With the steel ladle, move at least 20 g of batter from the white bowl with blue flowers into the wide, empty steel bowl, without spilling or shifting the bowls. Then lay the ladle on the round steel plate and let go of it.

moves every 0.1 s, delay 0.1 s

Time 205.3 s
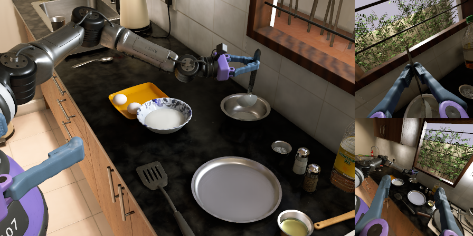C536 R459571338538507592592503461100e427640256 L560635504599500515515521403002e431608512

L503506475518501503500
L503508474518501502500
L502510474518501502500
L500512472518502503500
L498514469517504504500
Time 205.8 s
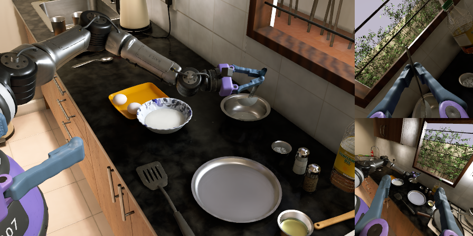C536 R459571338538507592592503461100e427640256 L562639490599500513511553416002e437610510

L496514465517505504500e510500497
L494515461516507504500
L491515456515508505500
L488517454515509506500
L487515452514510506500
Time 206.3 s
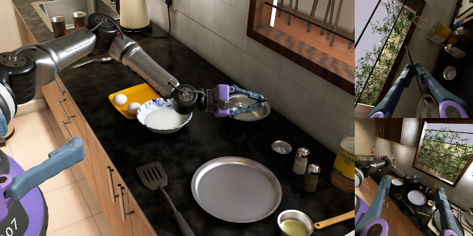C536 R459571338538507592592503461100e427640256 L558648468600507502496577436002e442611508

L486515452513511507500
L485516452512511507500
L484516452512510507500
L483516452513510507500
L483517453514510507500
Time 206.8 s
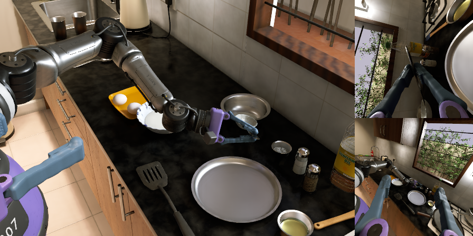C536 R459571338538507592592503461100e427640256 L550657442597521486475588459002e447613505

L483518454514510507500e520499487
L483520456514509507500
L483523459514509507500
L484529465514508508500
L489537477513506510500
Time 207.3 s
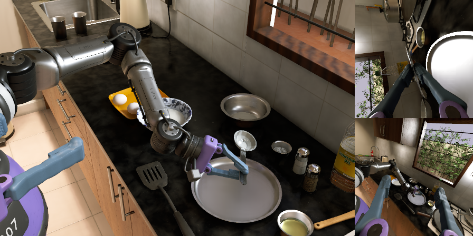C536 R459571338538507592592503461100e427640256 L541669417589539478458590489002e459614497

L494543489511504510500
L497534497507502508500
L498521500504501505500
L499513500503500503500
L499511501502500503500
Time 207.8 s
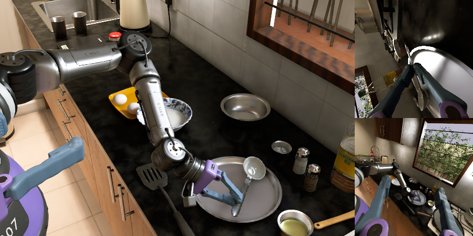C536 R459571338538507592592503461100e427640256 L539685412582554480446584505002e466617489

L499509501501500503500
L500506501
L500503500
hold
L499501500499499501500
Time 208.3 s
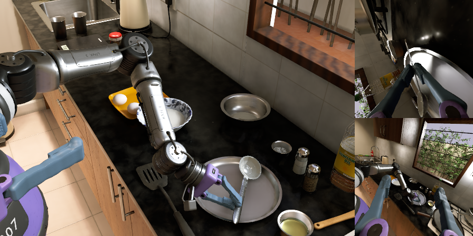C536 R459571338538507592592503461100e427640256 L539689413580557481443582507002e468618488

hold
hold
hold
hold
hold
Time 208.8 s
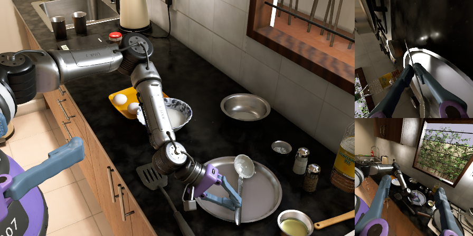C536 R459571338538507592592503461100e427640256 L538689413580557481443582506002e468618488

hold
L501500500500500500511
hold
L500500500
hold
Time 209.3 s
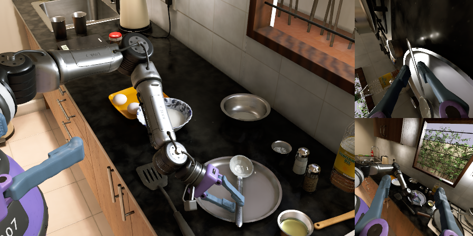C536 R459571338538507592592503461100e427640256 L539689413580557481443582506017e468618488

L499500501
L498500501
L495499501
L492499502
L489495503
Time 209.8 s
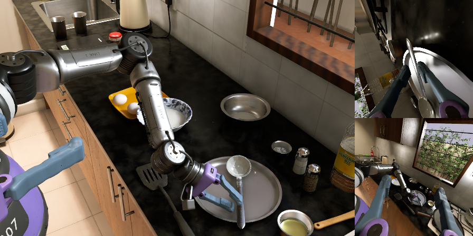C536 R459571338538507592592503461100e427640256 L538689413580557481443582506017e467618488

L484489504
L481480504
L480471504
L482464504
L485462504e489477512
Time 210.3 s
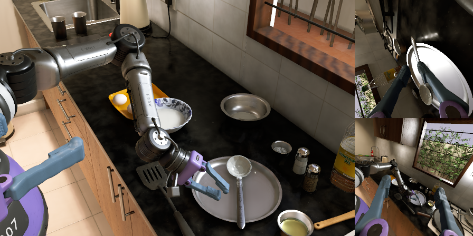C536 R459571338538507592592503461100e427640256 L527678415580557481443582506017e462614494

Re500500500 L489464503500500500540e493471507
L491469502500500500540e494473504
L493478502500500500540e495479503
L496486501500500500540e497486502
L498493500501500500540
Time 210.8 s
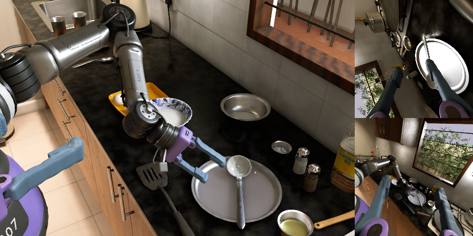C536 R459571338538507592592503461100e427640256 L522661417580557481443582506060e457602499

L499498500501500500532
hold
L500500500
hold
hold
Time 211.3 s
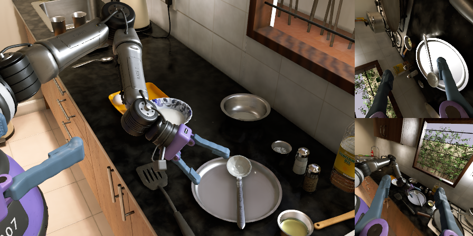C536 R459571338538507592592503461100e427640256 L521660417580557481443582507100e457600499

hold
hold
hold
hold
hold
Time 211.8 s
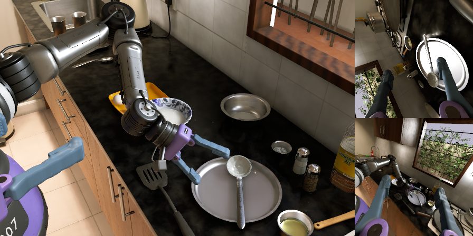C536 R459571338538507592592503461100e427640256 L521660417580557481443582507100e457600499

hold
hold
hold
hold
hold
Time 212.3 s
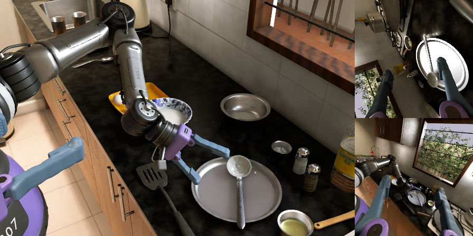C536 R459571338538507592592503461100e427640256 L521660417580557481443582507100e457600499

hold
hold
hold
hold
hold
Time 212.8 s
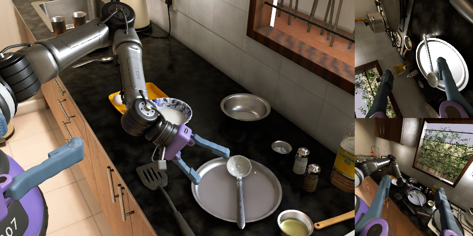C536 R459571338538507592592503461100e427640256 L521660417580557481443582507100e457600499

done
